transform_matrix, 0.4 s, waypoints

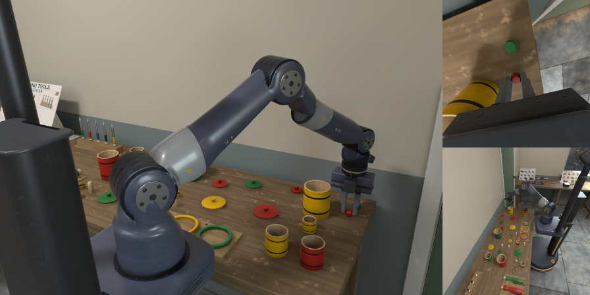R 576 -303 829, 0 1 -100, 0 -100 -1, 22. Base. Camera -416 -482 1432, 79 49 -38, 51 -86 -4
matrix: 1.000 0.002 -0.003 0.576 0.002 -1.000 0.006 -0.303 -0.003 -0.006 -1.000 0.829; gripper: 0.022
base: 0.000 0.000 0.000

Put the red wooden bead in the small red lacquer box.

matrix: 1.000 0.002 -0.003 0.575 0.002 -1.000 0.006 -0.301 -0.003 -0.006 -1.000 0.907; gripper: 0.012
